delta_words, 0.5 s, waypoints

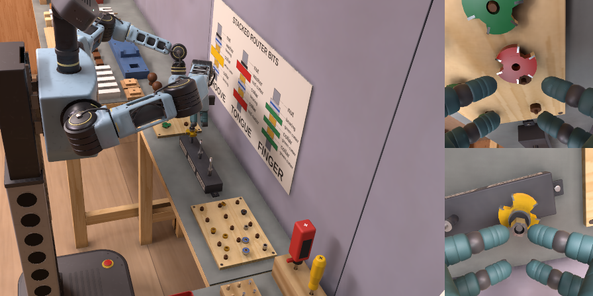R -7 938 1492, 0 100 0, -13 0 99, 13, tips 19 -15 109, 19 15 110, -19 14 109, -19 -14 109. L -87 1003 1724, 7 92 -38, 100 -4 8, 35, tips 19 26 110, 19 -25 110, -19 -25 109, -19 25 109. Base. Camera 1044, 5 57 82, 100 -9 0

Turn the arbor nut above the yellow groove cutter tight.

R left 16 away 17 ccw 75 open 1t500500500i500500500m500499500r500501500 L right 0t500500500i500500500m500500500r500500500 B500500500
